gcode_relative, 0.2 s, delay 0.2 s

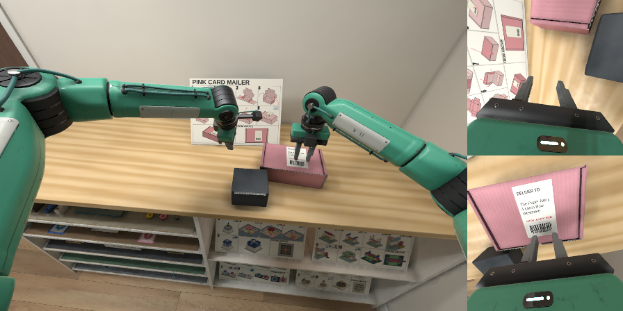R 673 -203 113, -1 0 -100, -12 -99 0, 30. L 708 50 151, 47 -7 -88, -87 12 -47, 50. Base. Camera 142 5 554, 76 5 -64, 7 -100 0

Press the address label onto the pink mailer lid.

T1 G91 G1 X-4.5 Y-40.5 Z12.7 A0.0 B0.0 C0.0 S61.2
T2 G91 G1 X0.1 Y-0.6 Z-0.1
